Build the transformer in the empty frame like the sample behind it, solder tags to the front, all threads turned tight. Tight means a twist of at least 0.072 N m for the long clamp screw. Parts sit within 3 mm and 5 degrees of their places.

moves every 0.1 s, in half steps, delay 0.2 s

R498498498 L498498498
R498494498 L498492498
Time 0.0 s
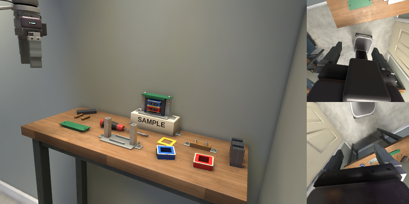C515 R438498326500600501430499572094e406408274 L412519406500600500570500428094e369424367

R498480498e500482500 L498478498e500482500
R498462498e500464500 L500462498e500464500
R498450498e500456500 L500452498e500456500
R500448498e498456496 L498450498e498456498
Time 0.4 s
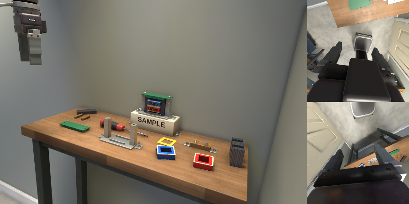C515 R438494326500600501430499572094e405404274 L412515406500600500570500428094e369420367

R500452498e500456500 L498450498e500456500
R498464498e502456504 L498462498e504458504
R498480498e504470506 L500480498e504472504
hold
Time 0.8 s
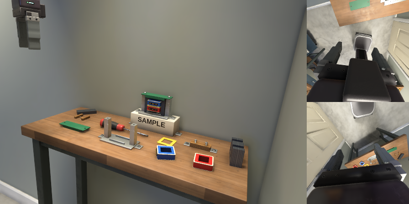C515 R438484326500600501430499572094e406395274 L412505406500600500570500428094e369411367

hold
hold
hold
hold
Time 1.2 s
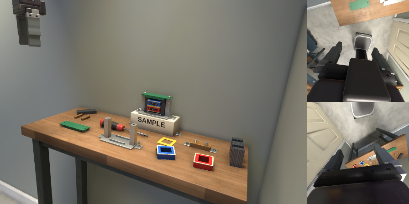C515 R438483326500600501430499572094e406393274 L412505406500600500570500428094e369410367

B503498503
B511494509
R502500500 B522488517
B532483524
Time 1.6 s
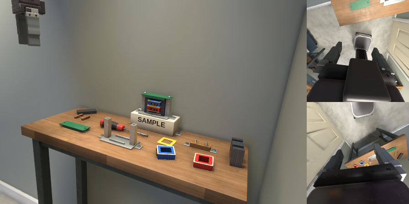C515 R439483327500600501430499571094e408393275 L412504407501600500571500429094e371410367

B540479531
B547475537
L502500502 B553472542
B557471544
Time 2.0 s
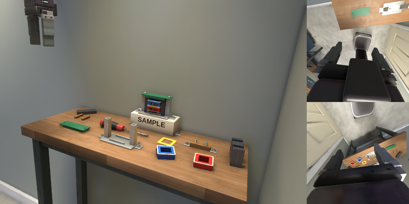C515 R454483339500600501424499565094e427393285 L420504417501600500577500436094e382410374

B559471546
B559470546
B556471544
B552473540
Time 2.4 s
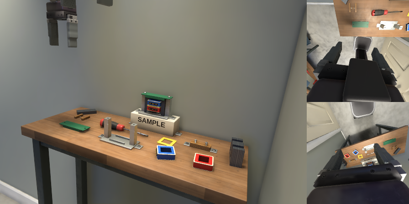C515 R474483361499600501416499553094e454393303 L429504433500600500585500447094e397410385

B546476536
B539480530
B530485523
B520489516
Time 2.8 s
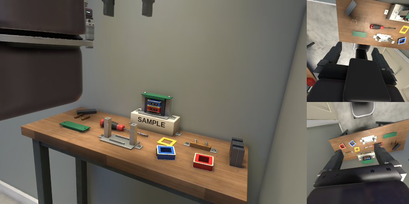C515 R488483381499600500410499544094e474393320 L435505448500600500590500456094e408409395

B509494508
hold
hold
hold
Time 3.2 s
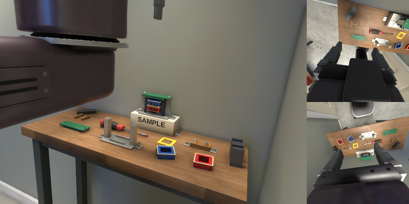C515 R491483386499600500409499541094e479393325 L436504451500600500591500459094e411409398

hold
hold
hold
hold
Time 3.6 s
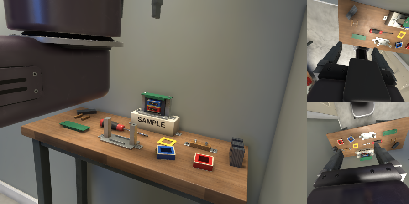C515 R490483386499600500409499541094e479393326 L436505451500600500591500459094e411410399

hold
hold
R508508499500500500460 L498512502500504500460
R520518500500500500460 L497528510502508498460
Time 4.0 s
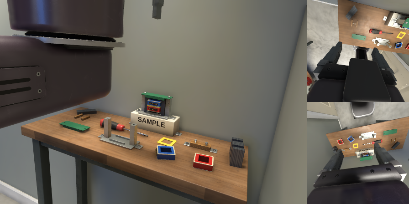C515 R490483386499600501409499541094e479393326 L436504451500600500591500459094e411409399

R532530501500498500460 L495546516502512498460
R542540501500498500487 L494560521502518498500
R554552504500498500500 L492576527504524496500
R566564503 L491592533506528496500
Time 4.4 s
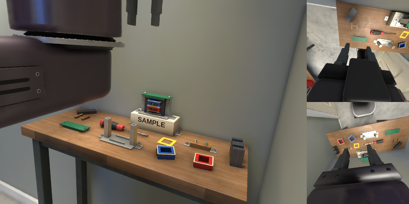C515 R497490386499600500409499540054e481394331 L435514455502600501587499451050e412414404

R572570502500496498500 L489600535508530495500
R572570502 L489602537508532495500
R573570504502496498500 L487602537508532495500
R575570504 L489604535508532495500
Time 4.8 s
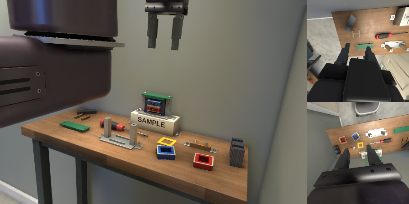C515 R512504388499600500408499539052e490398343 L433535463505600504574498433050e413428416

R575570504500498498500 L489600535508530495500
R575570504500496498500 L489596533508528495500
R575572504 L490584531508524497500
R575572504502498498500 L492568525508520497500
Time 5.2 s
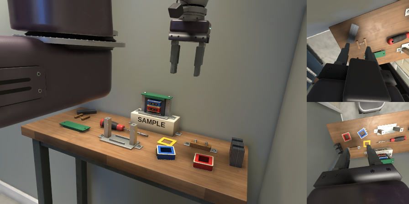C515 R528520390498600500407499536052e504408355 L431557471509599506557499418050e412446426

R575572504502496498500 L493548517506514498500
R574570502 L497530510504510500500
R574570502 L498514506
R575570504500498496500
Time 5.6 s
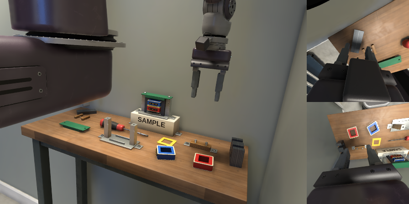C515 R542534391498600500406499535052e515417360 L429568475511599507548501412050e411455429

R573568506500496496500
R569566506502496498500
R558556503
R548546502
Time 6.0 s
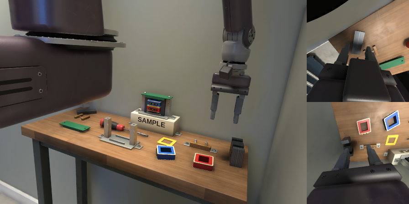C515 R560551392499600500405499533052e530437365 L430570475511599508547502412050e411457430

R536532503500498498500
R524520502
R512510501
hold
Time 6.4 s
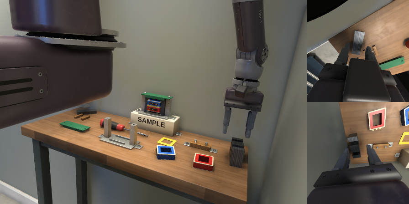C515 R568559393499600499405499531052e536447365 L430570475511599508547502412050e411457430

hold
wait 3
R498496498
L498498496
R496496498
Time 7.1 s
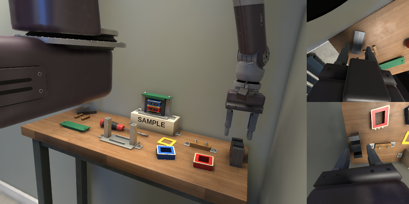C515 R569559393499600500405500532052e536447365 L430570475511599508547502412050e411457430

hold
hold
R500498498
R500500498
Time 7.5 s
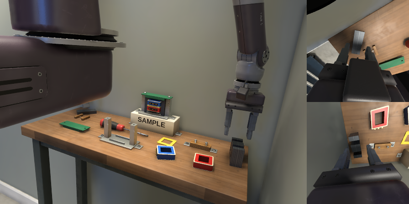C515 R568559393500600500405500532052e536447365 L429570475511599508547502412050e411457430

R504512500 L498498498
R508526501
R508536501
R506540502
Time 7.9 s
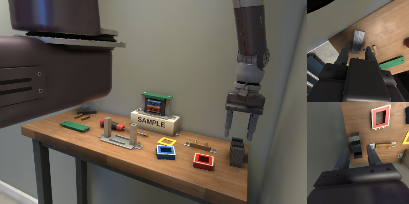C515 R570562394499600500405500531052e537450366 L429569475511599508547502412050e411457430

R502534500
R498524498502500498460
R496512498502500498460
R496502498500500500465
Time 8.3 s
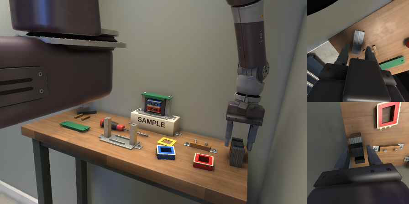C515 R571570394500600500405500532035e538457367 L429570475511599508547502412050e411457430

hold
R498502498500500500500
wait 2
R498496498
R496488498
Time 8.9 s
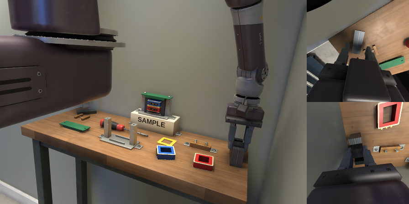C515 R571570394500600500405500532032e538457367 L429570475511599508547502412050e411457430

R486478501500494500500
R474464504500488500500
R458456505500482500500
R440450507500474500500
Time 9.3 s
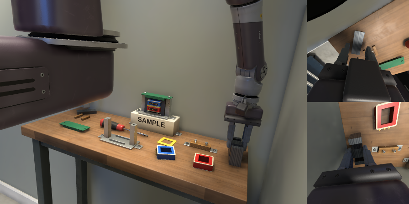C515 R568567394500600500404500527033e537453367 L430570475511599508547502412050e411457430

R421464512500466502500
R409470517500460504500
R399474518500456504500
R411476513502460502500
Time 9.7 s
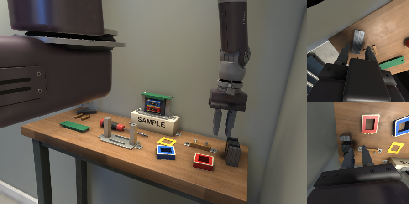C515 R553559397500600500400500504000e528442370 L429570475511599508547502412050e411457430

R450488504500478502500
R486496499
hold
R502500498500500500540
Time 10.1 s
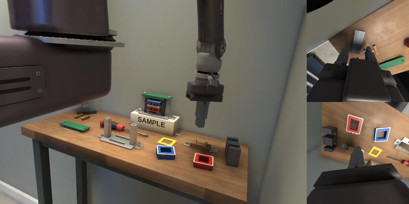C515 R541556399499600500401499486000e522437372 L429570475511599508547502412050e411457430

R506500498500502500540
R514500495500508500540
R529502492500514500519
R543504488500522498500
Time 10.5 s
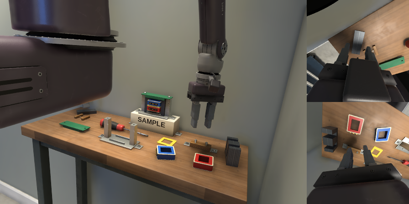C515 R543556399499600500401499489042e523438372 L429570475511599508547502412050e411457430

R557506487500528498500
R569508484500532498500
R569508484500532498500
R559508485500528498500
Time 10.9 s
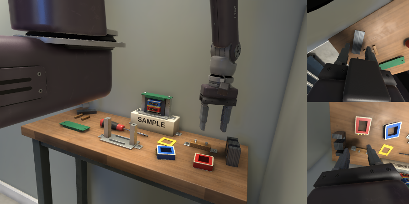C515 R555558397499600500400499508053e529442369 L429570475511599508547502412050e411457430

R545504488500520498500
R531502491500514498500
R518500495
R506500498500502500500
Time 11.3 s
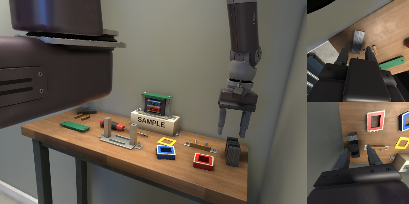C515 R566559394500600500403500524053e534446366 L429569475511599508547502412050e411457430

hold
hold
hold
R502512500
R504528502500502500500
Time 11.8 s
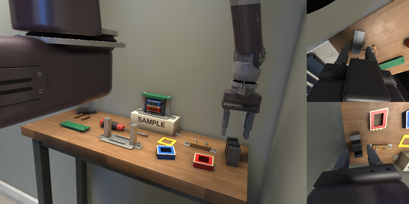C515 R567559394500600500403500525053e535447366 L429570475511599508547502412050e411457430

R502540502
R502544500
R500536498
R498524498502500498460
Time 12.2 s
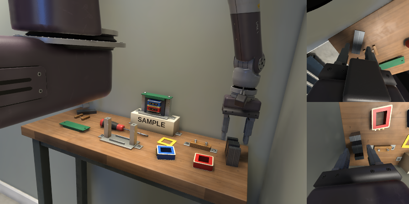C515 R567566395499600500403499526053e537454367 L429570475511599508547502412050e411457430

R498512498502500498460
R498502498500500500462
hold
hold
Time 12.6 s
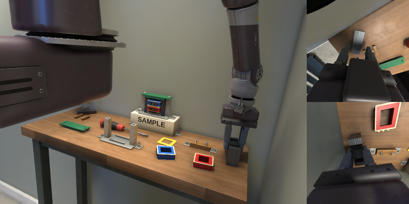C515 R568571395500600500403500526032e537457368 L429569475511599508547502412050e411457430

hold
R498494498
R496488498
R488476501500496500500
R476464504500490500500
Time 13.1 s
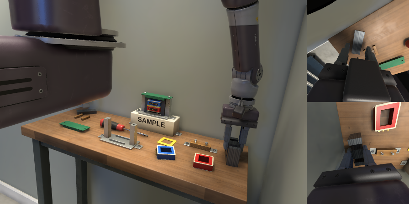C515 R568571395500600500403500526032e537456368 L430570475511599508547502412050e411457430

R458458505500482500500
R443452509500474500500
R427452512502466502500
R413458515502460502500
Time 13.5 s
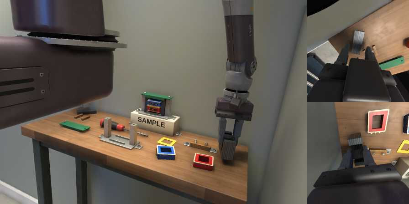C515 R560564396500600500401500514032e532448369 L429569475511599508547502412050e411457430

R403466516500458502500
R397468518500456502500
R397470518500454502500
R397470516502454502500
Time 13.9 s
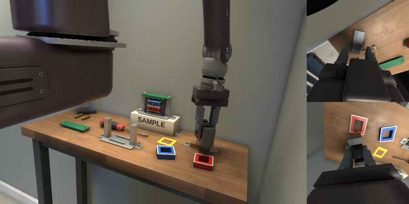C515 R540557400499600501401499483032e521438373 L429570475511599508547502412050e411457430

R397470516502456502500
R397470516502456502500
R399470518502454502500
R399470518500454502500
